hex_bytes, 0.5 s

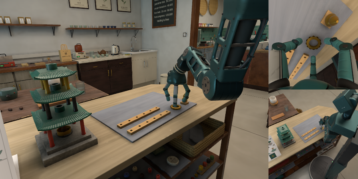R 201 309 760, 0 100 0, 68 0 -74, 72, tips 0 -44 152, 38 22 153, -39 22 152. Base. Camera 360, -1 30 95, 100 4 0

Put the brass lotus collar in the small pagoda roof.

807809961800800800A1A8008747F87A27C48008627C2800800800800
